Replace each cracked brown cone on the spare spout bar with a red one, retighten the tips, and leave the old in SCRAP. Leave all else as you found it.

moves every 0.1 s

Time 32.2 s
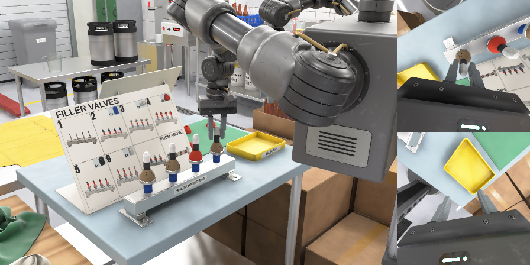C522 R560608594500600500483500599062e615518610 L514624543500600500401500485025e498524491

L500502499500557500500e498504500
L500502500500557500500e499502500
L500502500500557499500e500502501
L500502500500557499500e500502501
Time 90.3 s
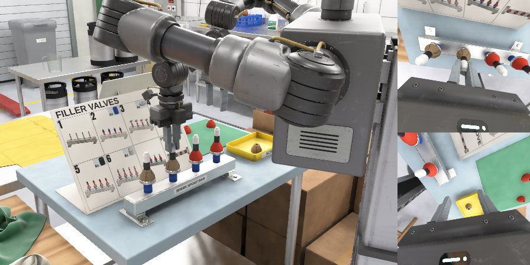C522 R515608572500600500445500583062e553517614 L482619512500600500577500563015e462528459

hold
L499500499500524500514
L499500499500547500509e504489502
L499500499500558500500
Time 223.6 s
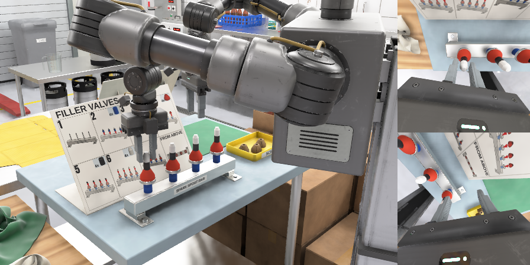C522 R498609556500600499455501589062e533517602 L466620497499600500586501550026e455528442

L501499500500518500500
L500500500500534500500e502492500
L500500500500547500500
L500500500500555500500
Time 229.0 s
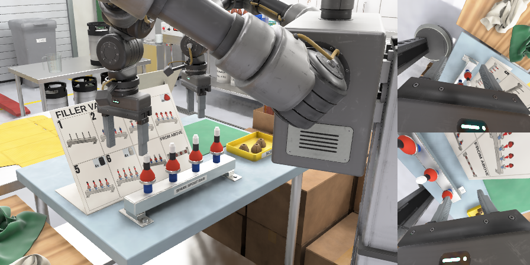C522 R498609556500600499455501589062e533517601 L460596458500600500413500550078e463497403

hold
hold
L500500500500500500497
hold
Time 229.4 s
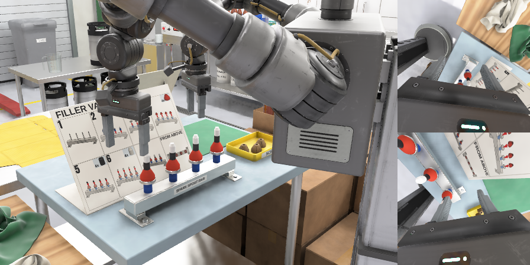C522 R499609556500600499455501589062e533517601 L460596458500600500413499550083e463497403

hold
hold
hold
hold
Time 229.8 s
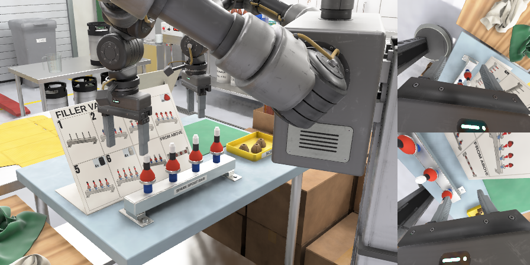C522 R499609556500600499455501589062e533517601 L460596459500600500413499550080e463497403

hold
hold
hold
hold
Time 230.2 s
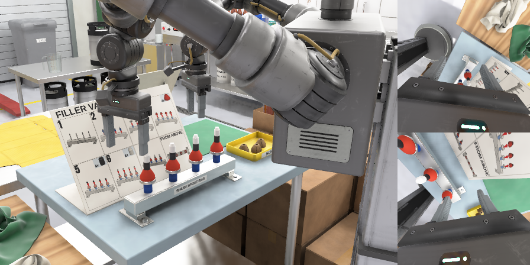C522 R499609556500600499455501589062e533517601 L460596459500600500413499550080e463497403

hold
hold
hold
hold
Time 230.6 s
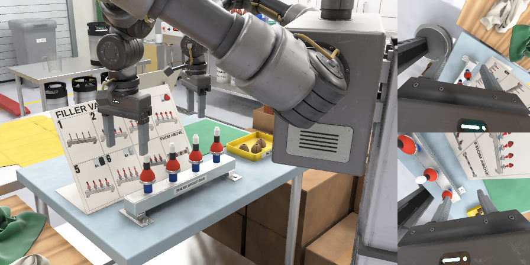C522 R499609556500600499455501589062e533517601 L460596459500600500413499550080e463497403

done
